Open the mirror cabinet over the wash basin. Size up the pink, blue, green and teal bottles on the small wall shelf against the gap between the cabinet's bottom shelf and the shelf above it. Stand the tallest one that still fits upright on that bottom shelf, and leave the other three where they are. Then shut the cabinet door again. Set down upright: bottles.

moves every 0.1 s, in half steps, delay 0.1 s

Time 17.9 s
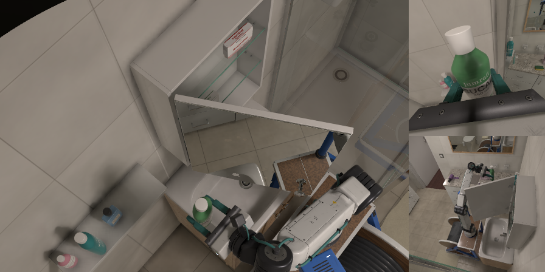C568 R484766310428533561565500576056

R553420542503484506500
R551420544501484508500
R551420544501484510500
R550420549501486512500
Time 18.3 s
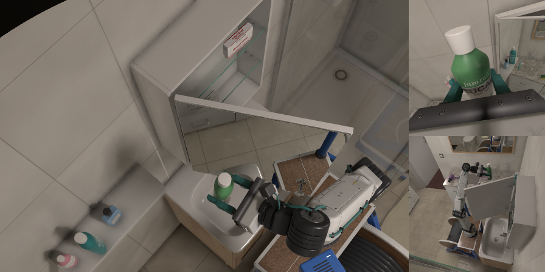C568 R497746320418529550553502585056

R550420549502488514500
R552420550502488518500
R552420552502490520500
R551422557502494522500
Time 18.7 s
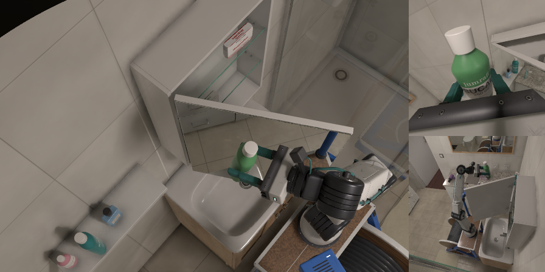C568 R509729331411520541543506590056

R551424559503496524500
R554426564503500524500
R552430569505506524500
R548440571508514521500
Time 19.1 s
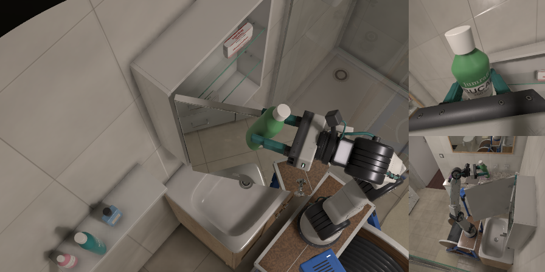C568 R520712344408504538539511592056

R546448571508518517500
R542458568508520513500
R540468566509524511500
R540476568509526509500
